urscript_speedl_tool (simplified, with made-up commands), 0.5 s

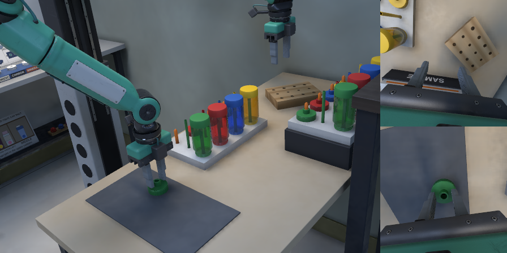R -156 587 859, 0 100 0, 69 0 72, 32. L 247 430 1256, 0 100 1, 69 -1 73, 60. Base. Camera 626, -5 46 89, 99 11 0

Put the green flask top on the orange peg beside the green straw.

right: speedl(in_tool([0.001, 0.001, 0.008, 0.00, 0.00, 0.00]), a=5)
right: rq_move(255)
left: speedl(in_tool([0.000, 0.000, 0.000, 0.00, 0.00, 0.00]), a=5)
left: rq_move(116)
set_base([0.000, 0.000, 0.000])
